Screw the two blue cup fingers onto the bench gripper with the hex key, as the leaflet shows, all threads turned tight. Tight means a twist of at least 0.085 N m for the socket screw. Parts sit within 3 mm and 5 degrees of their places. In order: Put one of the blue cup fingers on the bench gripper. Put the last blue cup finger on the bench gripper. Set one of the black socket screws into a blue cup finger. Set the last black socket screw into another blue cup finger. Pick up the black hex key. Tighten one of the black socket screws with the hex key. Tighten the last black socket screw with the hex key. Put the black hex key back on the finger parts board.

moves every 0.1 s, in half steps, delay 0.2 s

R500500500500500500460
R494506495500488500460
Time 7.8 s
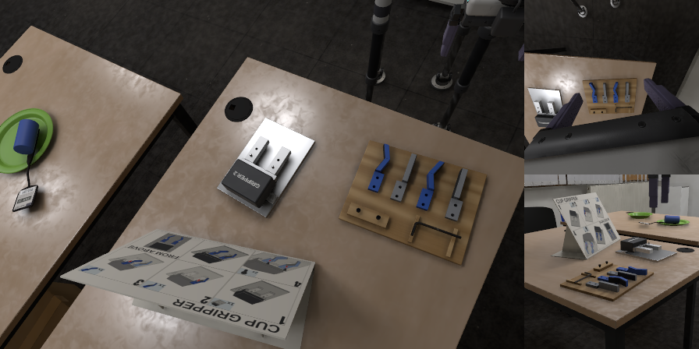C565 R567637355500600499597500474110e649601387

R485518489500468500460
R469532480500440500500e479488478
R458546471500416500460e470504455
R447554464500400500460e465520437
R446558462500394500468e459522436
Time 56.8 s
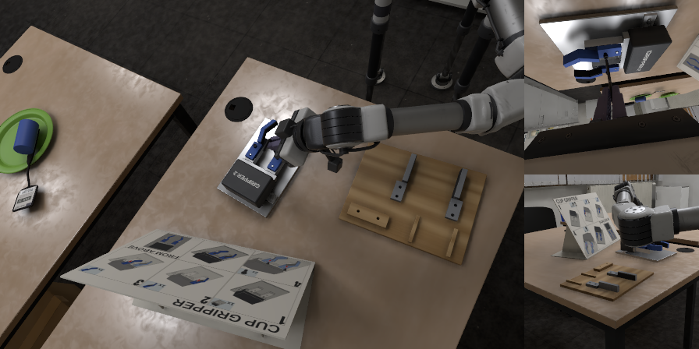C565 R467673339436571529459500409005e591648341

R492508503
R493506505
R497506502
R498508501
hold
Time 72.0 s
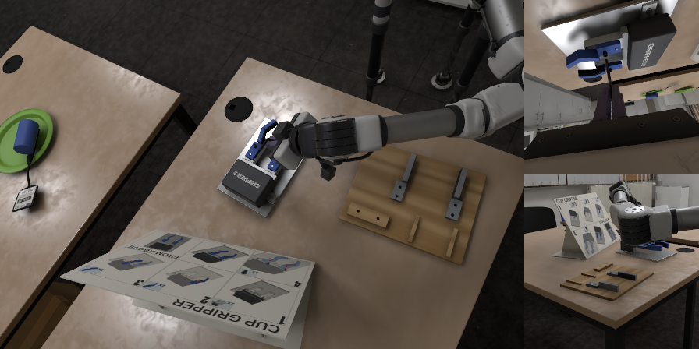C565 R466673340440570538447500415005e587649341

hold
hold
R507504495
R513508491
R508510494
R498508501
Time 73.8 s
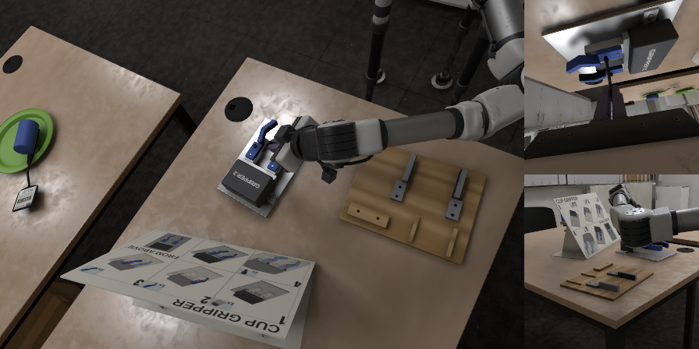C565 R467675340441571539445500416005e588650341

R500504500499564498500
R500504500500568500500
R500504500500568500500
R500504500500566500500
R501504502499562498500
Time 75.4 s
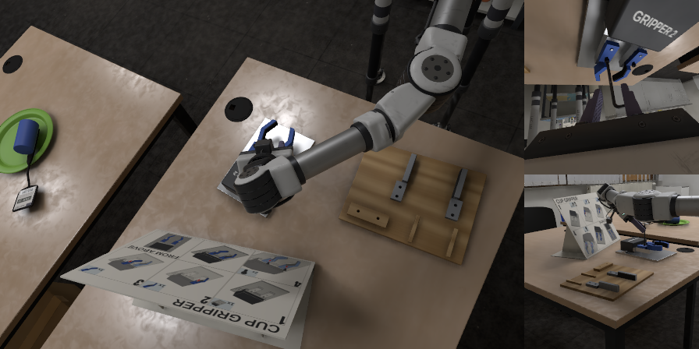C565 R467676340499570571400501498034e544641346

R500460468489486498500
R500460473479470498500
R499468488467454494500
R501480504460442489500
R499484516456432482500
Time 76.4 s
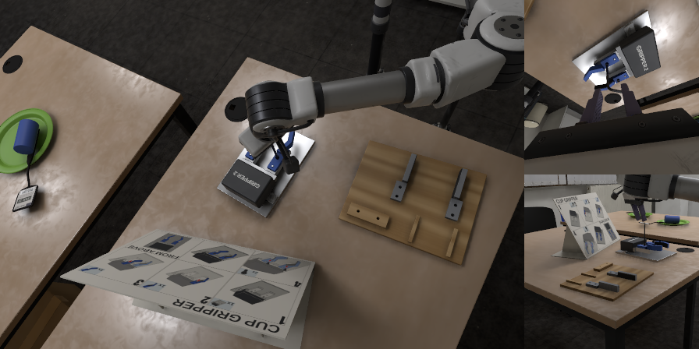C565 R466664337483596521427502432034e565618342

R499506506487462478500
R501514504
R501514502
R500508500500500500500
R500502500
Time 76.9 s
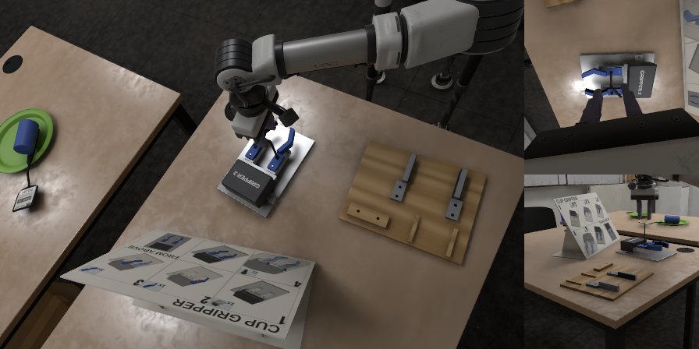C565 R466664340502600499462500407034e555606348

hold
hold
hold
R501518502501500502500
R501536502502500503500
R501538502
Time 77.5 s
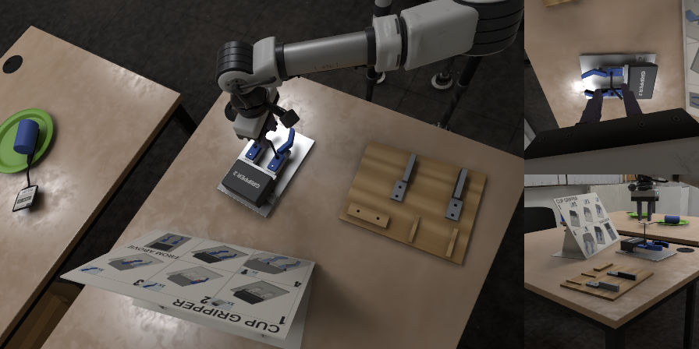C565 R466665340502600499462500407034e555606348

R501526502
R500512500
hold
R500502500
R500500500500500500466
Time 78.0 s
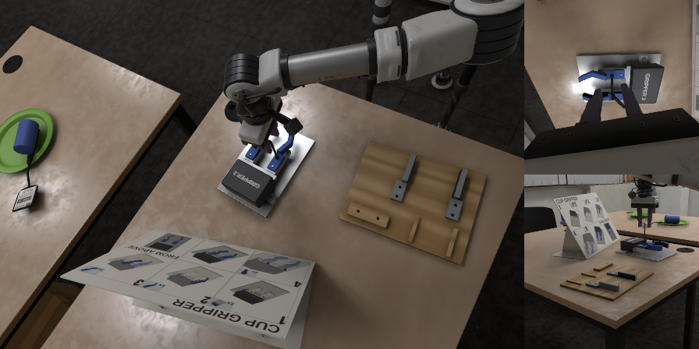C565 R466672340501600500462501407034e556610346

R500500500
hold
hold
hold
hold
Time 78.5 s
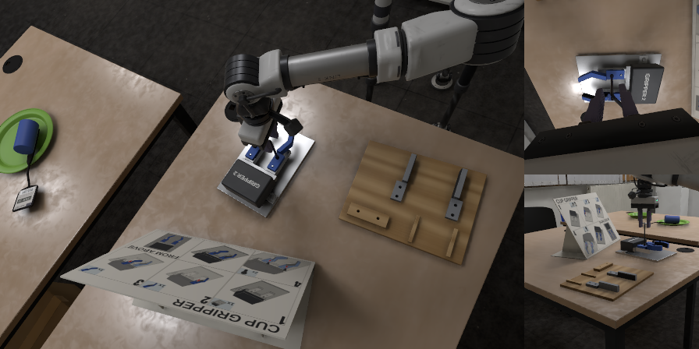C565 R466672340501600500462501407020e556610346

hold
hold
R500500500500524500500
R501502502500552500500
R501502502500582500500
R501502502500606500500
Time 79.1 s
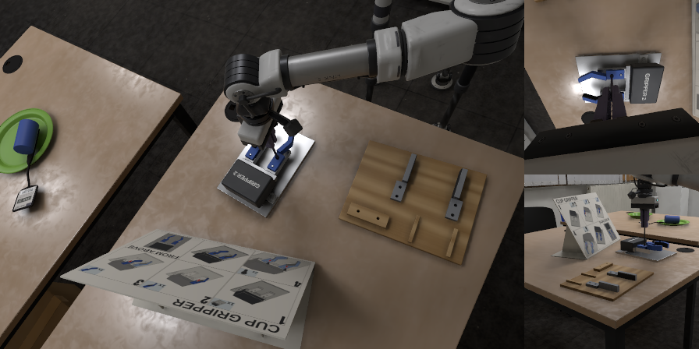C565 R466672340501600500457500410004e556610346

R500502500500618500500
R500502500500618500500
R500502500502618499500
R500502500502620499500
R500504500502620499500
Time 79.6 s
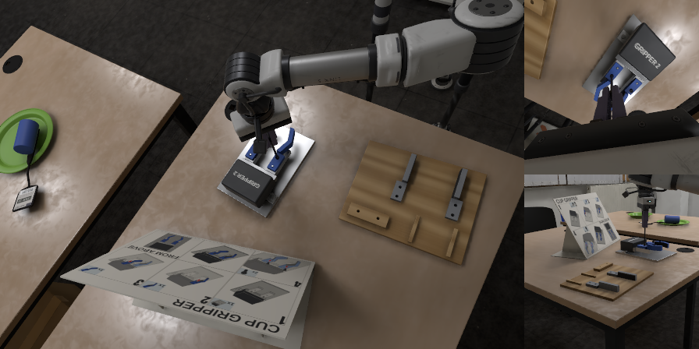C565 R466672340500600499402500480004e557614345

R501504502500620500500
R500504500502618499500
R500504500502618499500
R500504500502620499500
R500504500502620499500
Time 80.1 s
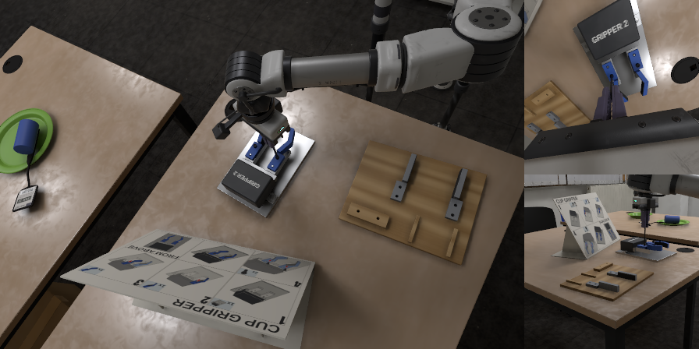C565 R466672340500600498436502577004e557618344

R500504500502618499500
R500504500502618499500
R500504500500620500500
R500504500500620500500
R500504500502620499500
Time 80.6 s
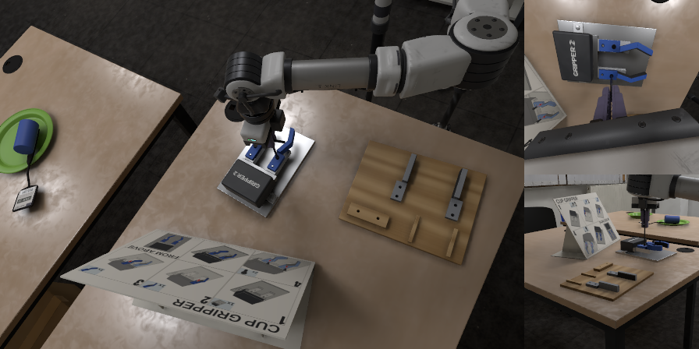C565 R466672340500600499538501593004e557621343

R498504501502620499500
R498504501502618499500
R498504501502618499500
R498504501502620499500
R498504501502620499500
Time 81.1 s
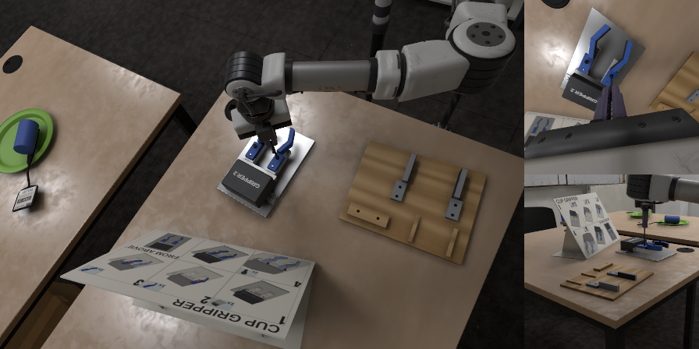C565 R467672340500600498600500510004e556624343

R498504501502620499500
R498504501503616500500
R500504500503604500500
R500504500502586499528
R498504501500552500500
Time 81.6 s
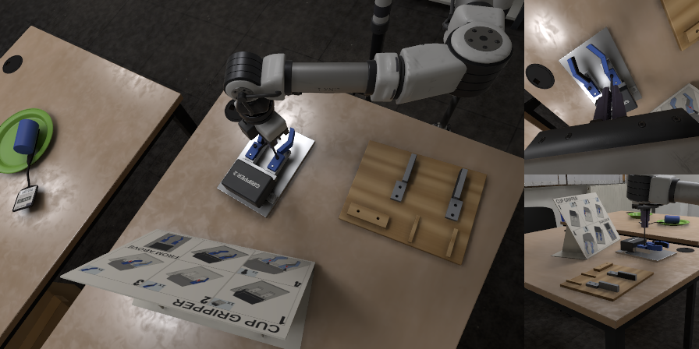C565 R466672340500600499556499417004e556625343

R498504501500520500500
hold
hold
hold
R500496500500496500500
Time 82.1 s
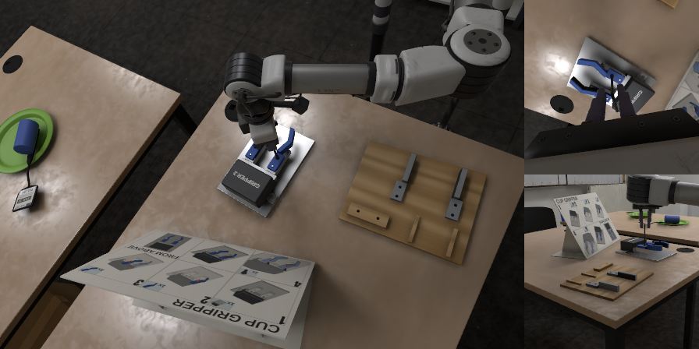C565 R466673340500600499517499401029e556626343

R500484500500484500500
R500470500500466500500
R500466500500432500500e500486503
R500472500500402500500
R499484498500386500500
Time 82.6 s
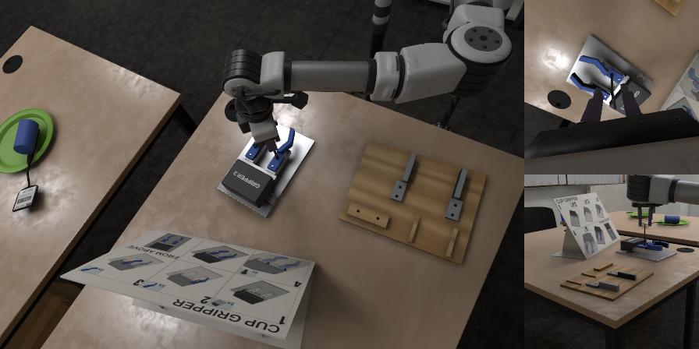C565 R466670340500600499529499404032e556624343

R499494498499384498500
R498500501499384498500
R498500501499384498500
R499500498497384500500
R499500498497384500500
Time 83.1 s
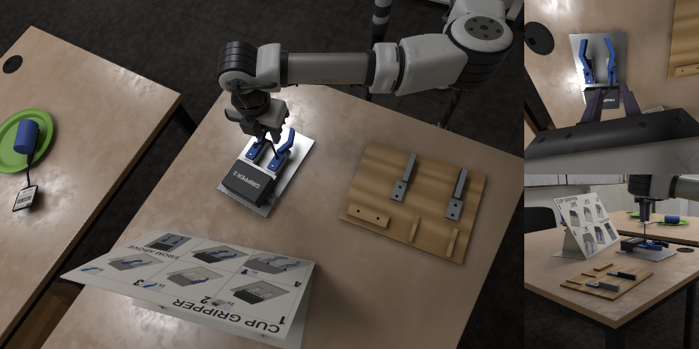C565 R466666340502600499596498471032e555621344

R500500500497384500500
R500500500497384500500
R499500498497384500500
R500500500497384500500e498496501
R500500500496384498500
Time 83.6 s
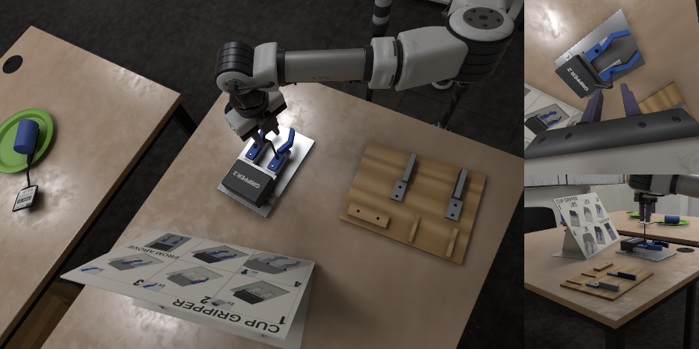C565 R466666340503600499573499569032e554617345

R500500500496384498500
R500500500496384501500
R500500500496384501500
R500500500496384501500
R500500500494384499500
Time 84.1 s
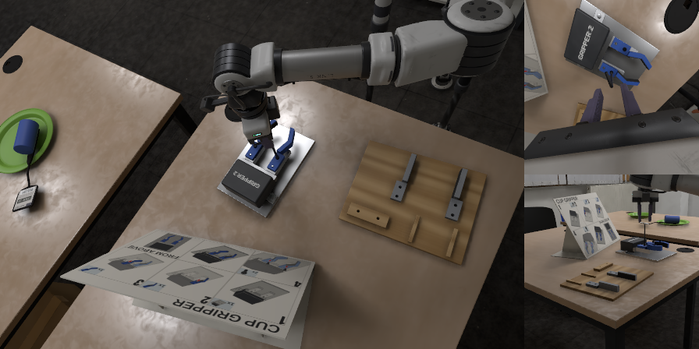C565 R466666340504600500476501597032e554614345

R500500500494384499500
R500500500496384501500
R500500500496384501500
R502500499497384500500
R500500500497384500500
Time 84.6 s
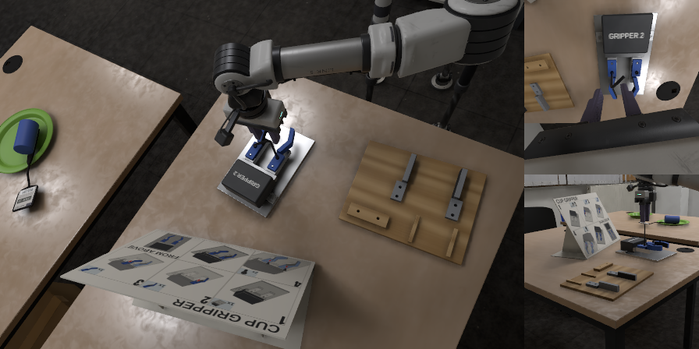C565 R466666340504600500404504527032e554609347

R500500500494384499500e499486506
R500500500494384499500e500502500
R500500500496388501500
R500500500497404500500
R500498500497424500500
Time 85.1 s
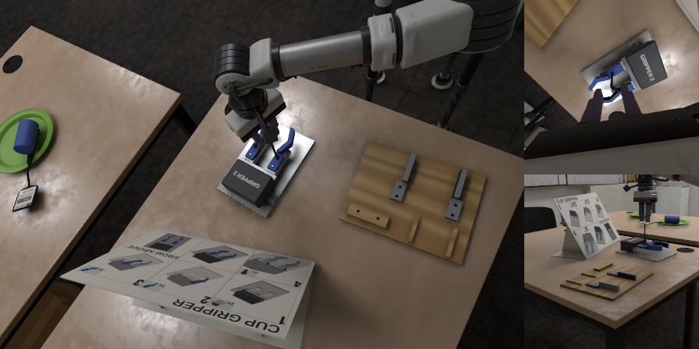C565 R466666340504600500429503430032e554606348

R500500500497456500500
hold
hold
hold
R501512502500500503500
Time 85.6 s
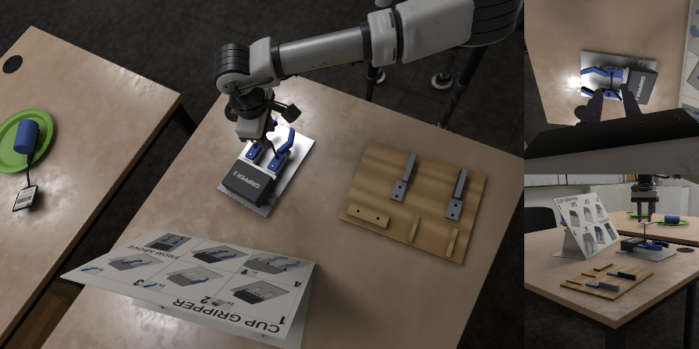C565 R466666340504600500477500403032e554603349

R503524500499500506500
R503532500
R502530499501500502468
R500520500
hold
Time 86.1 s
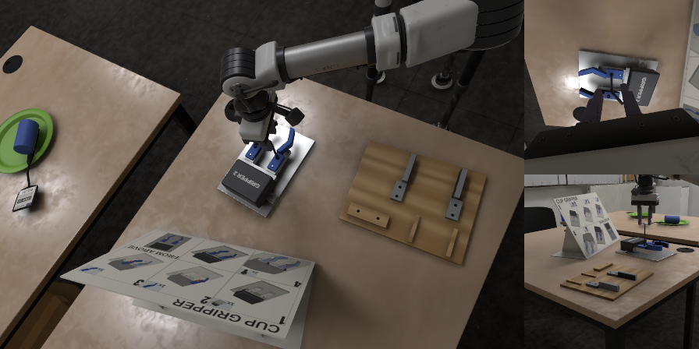C565 R466670340501600499477499403032e556605348

hold
hold
hold
R500500500
hold
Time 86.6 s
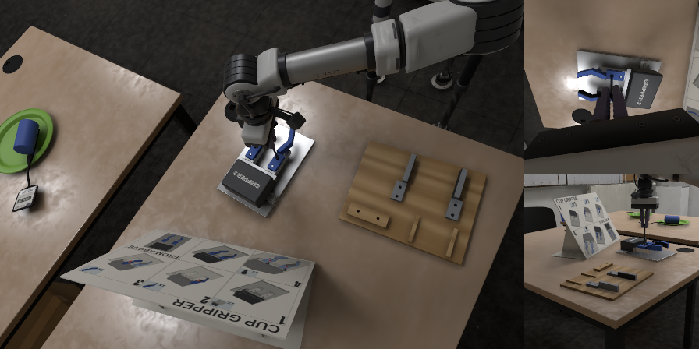C565 R466672340501600500477500403005e556606348

R500500500500502500500
R500500500500522500500
R500500500500548500500
R500502500500578500500
R501502502500600500500
R501502502500610500500
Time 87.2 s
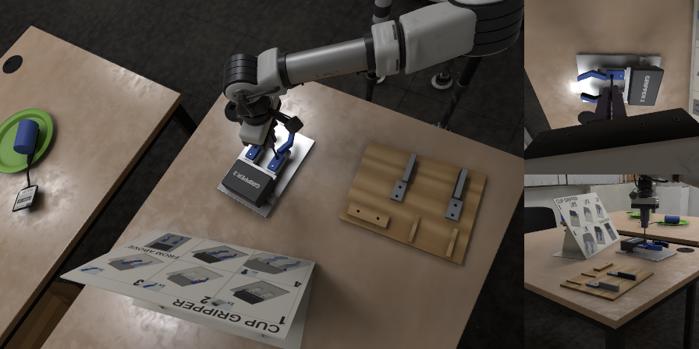C565 R466672340501600499461500408004e556607347

R500502500502614499500
R500502500502614499500
R500502500502614499500
R500504500502614499500
R500504500502614499500
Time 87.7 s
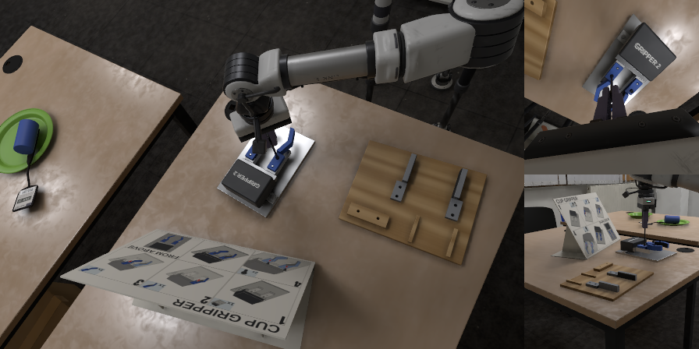C565 R466672340501600498402501480004e556612346

R500504500502614499500
R502504499502614499500
R502504499502614499500
R500504500500614497500
R500504500500612497500
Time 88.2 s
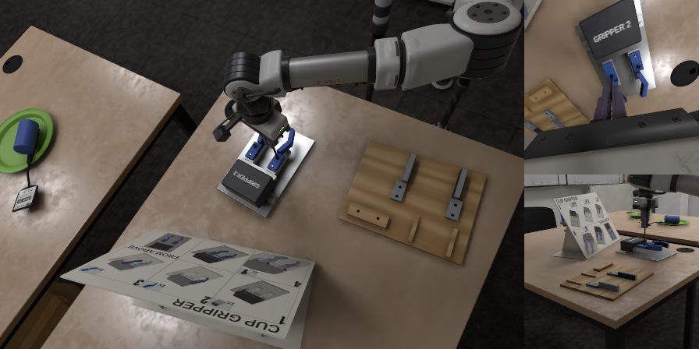C565 R466672340501600498433502574004e556616344

R502504499500612497500
R502504499502614499500
R502504499502614499500
R502504499500614497500
R500504500500614497500
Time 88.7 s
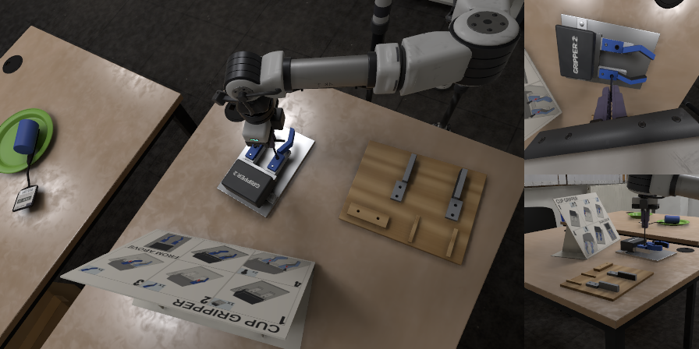C565 R466672340500600498529502596004e557619344

R500504500500614497500
R500504500502614499500
R500504497502614499500
R499504498502612499500
R500504500499612498500
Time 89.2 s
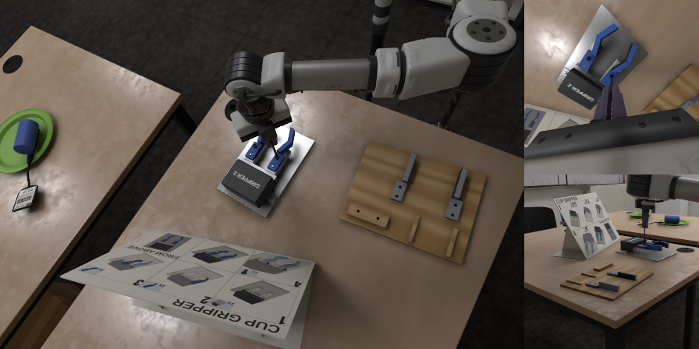C565 R466673340500600498597500524004e557622343

R500504500500614500500
R499504498502614499500
R499504498502612499500
R500504500500600500500
R500504500500582500528
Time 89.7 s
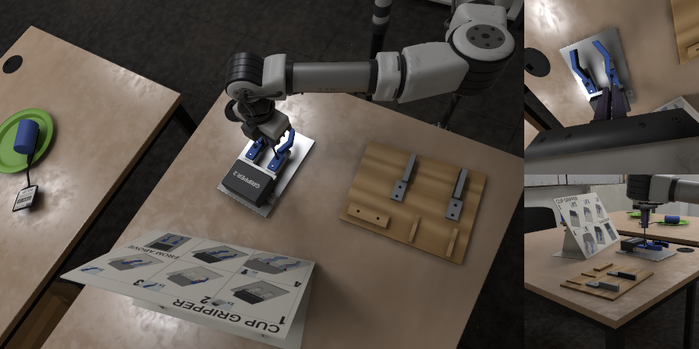C565 R467673340500600499577499436004e556625343

R500504500500548500500
R498504501500518500500
hold
hold
hold
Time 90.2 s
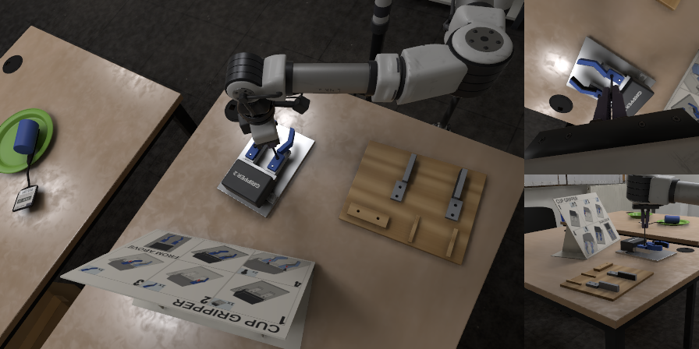C565 R467673340500600499518499402011e556625343

R500496497500496500500
R499484498500484500500
R500470500500466500500
R500466500500432500500
R500472500500402500500e495484503
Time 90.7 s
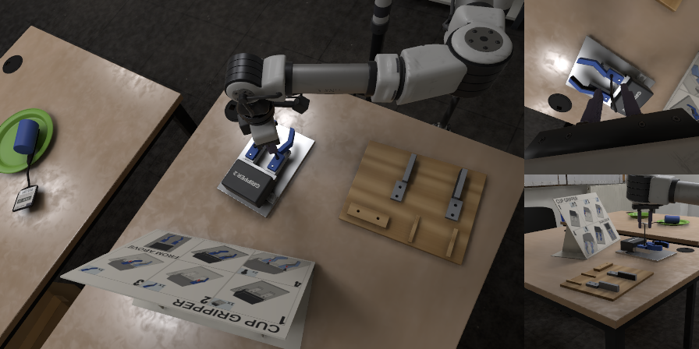C565 R466672340500600499523499403032e556625343

R500484500500388500500e497488502
R498494501499384498500e495488503
R499500498497384500500
R497500500497384500500
R499500498497384500500
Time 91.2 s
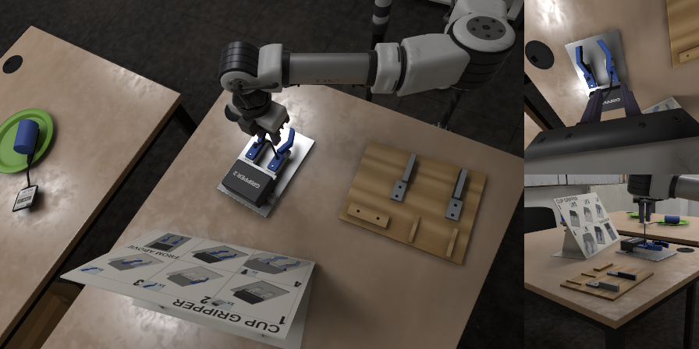C565 R466666340501600499588498452032e555620344

R500500500497384500500
R500500500497384500500
R500500500497384500500
R500500500497384500500
R499500498496384501500
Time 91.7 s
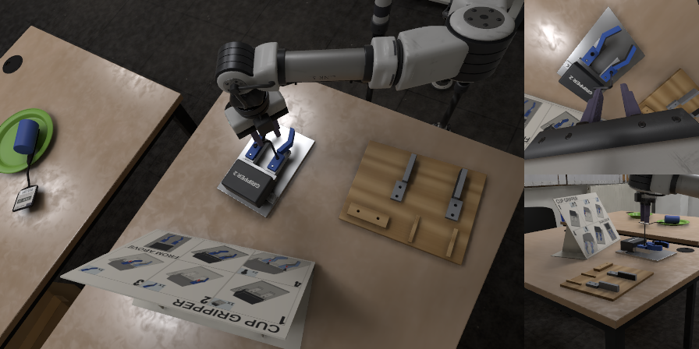C565 R466666340503600498585498552032e554617345

R499500498496384501500
R500500500496384501500
R500500500496384501500
R500500500496384501500
R501500502496384501500e500490503
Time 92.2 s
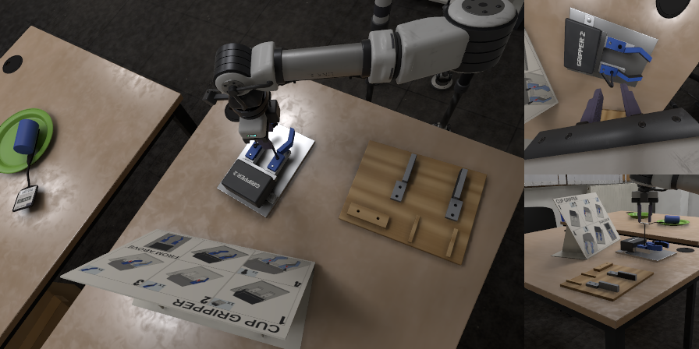C565 R466666340504600499497501600032e554613346

R500500500496384501500
R500500500496384501500
R500500500496384501500
R500500500494384499500
R500500500496384501500
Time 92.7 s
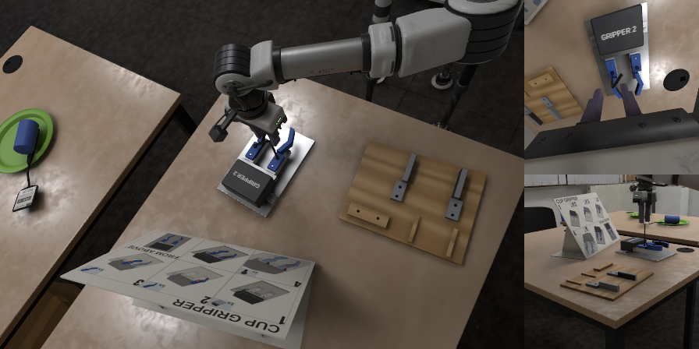C565 R466666340504600499411504546032e554609347

R500500500496384501500e502502499
R500500500496386501500
R500500500497384500500
R500500500497388500500
R500500500496404501500
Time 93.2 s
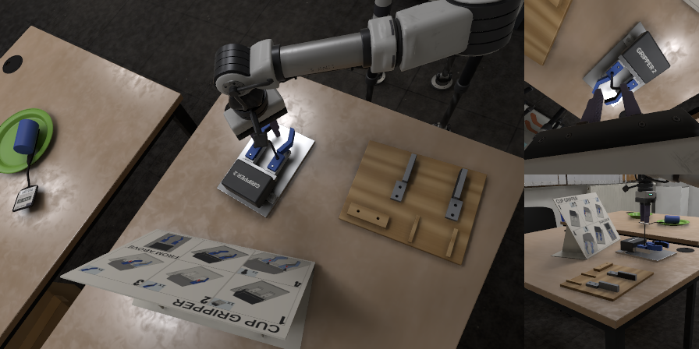C565 R466666340504600500416503446032e554606348

R500500500496424501500
R500500500497456500500
hold
R500500500
hold
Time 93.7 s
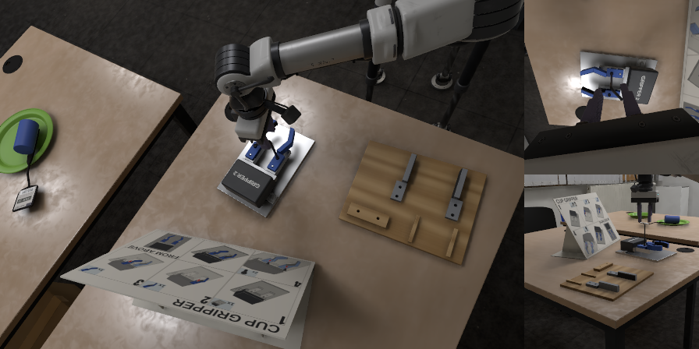C565 R466666340504600499477500403032e554602350

hold
R501512502501498502500
R501522502502494503500e509516491
R501530502e506518491
R500530500500498500468e503516493
R500520500
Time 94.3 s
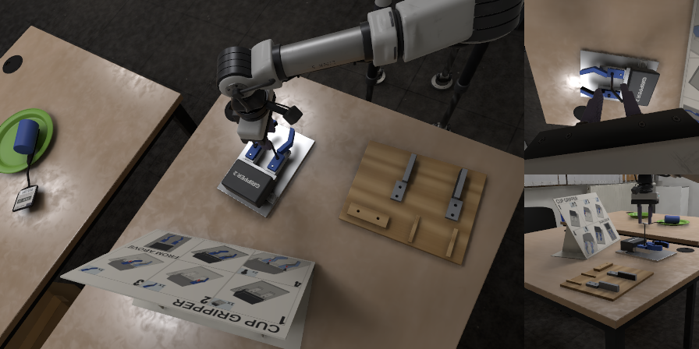C565 R466668340503600500479501402032e554603349

hold
hold
hold
hold
R500500500500504500500
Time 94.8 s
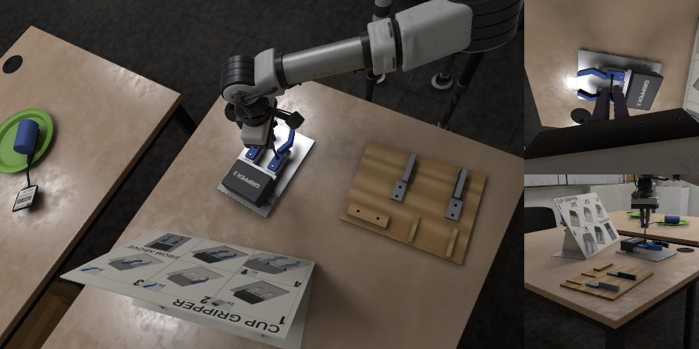C565 R466672340503600500480501402005e554605348

R500500500501524502500
R501500502501548502500
R501502502500578503500
R501502502501600502500
R501502502501610502500
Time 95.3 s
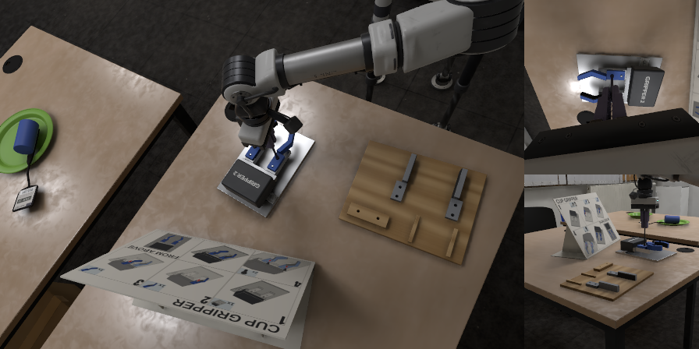C565 R466673340502600500463501407004e555606348

R501502502501614502500
R501502502503614500500
R500502500502614499500
R501502502502614499500
R501504502502614499500
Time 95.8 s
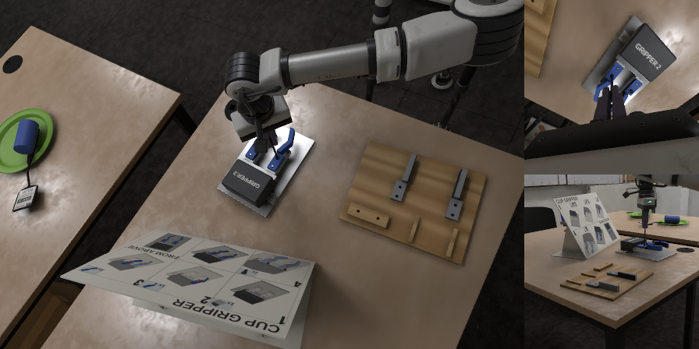C565 R467673340501600498402500478004e556611346

R501504502503614498500
R500504500502614496500
R500504500502614496500
R501504502502614499500
R501504502502614499500
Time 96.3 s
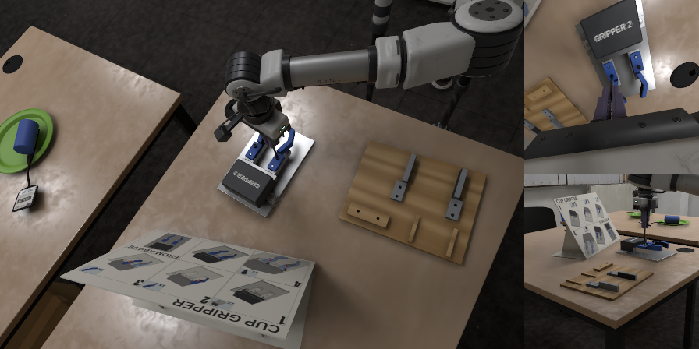C565 R466673340501600498431502573004e557615344

R500504500502614499500
R500504500502614496500
R500504500500614497500
R500504500502614499500
R500504500502614499500
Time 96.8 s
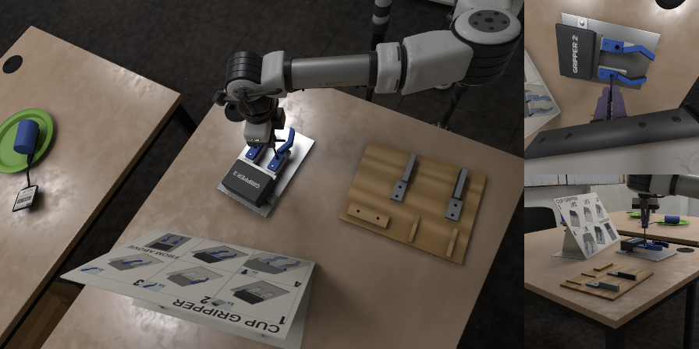C565 R466673340500600498528502596004e557619344

R500504500502614499500
R498504501502614499500
R498504501502614499500
R498504501502614499500
R498504501502614499500
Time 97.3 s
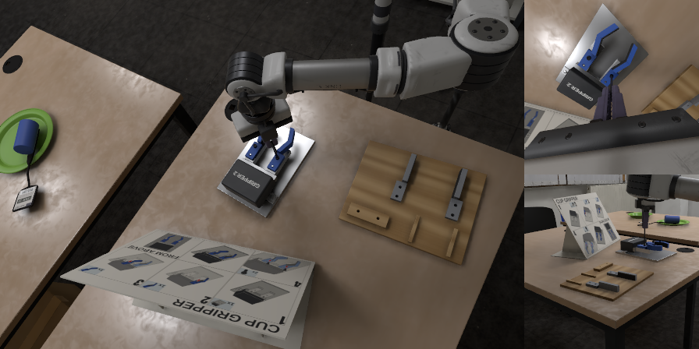C565 R467673340500600498597501525004e557622343

R498504501502614499500
R498504501502614499500
R500504500502612499500
R500504500502600499500
R500504500502582499528
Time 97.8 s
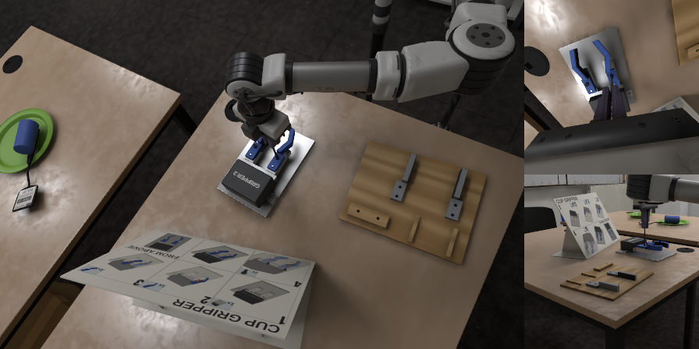C565 R466673340500600498571499430004e557624343

R498504501502548499500
R500504503500518500500
hold
R500504500
hold
